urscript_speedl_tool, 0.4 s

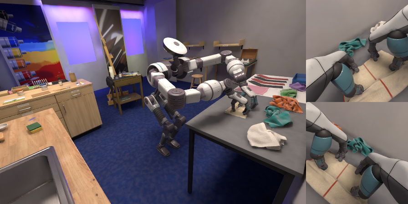R 650 585 1005, 9 99 10, 74 0 -67, 51, tips 21 25 153, 30 91 155, 6 101 154. L 748 584 1080, -13 99 -7, -52 -1 85, 48, tips 22 -24 153, 30 -92 154, 6 -94 154. Base. Camera 1407, -3 41 91, 100 8 0

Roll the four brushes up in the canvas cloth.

speedl(in_tool([-0.001, -0.012, 0.001, 0.00, 0.00, 0.00]), a=5) # right
rq_move(174) # right
set_thumb([0.002, 0.028, -0.003]) # right
set_index([0.000, -0.018, -0.002]) # right
set_middle([-0.002, -0.003, 0.000]) # right
speedl(in_tool([0.001, 0.011, 0.001, 0.02, -0.02, 0.00]), a=5) # left
rq_move(151) # left
set_thumb([0.000, 0.000, 0.000]) # left
set_index([0.000, 0.000, 0.000]) # left
set_middle([0.000, 0.000, 0.000]) # left
set_base([0.000, 0.000, 0.000])
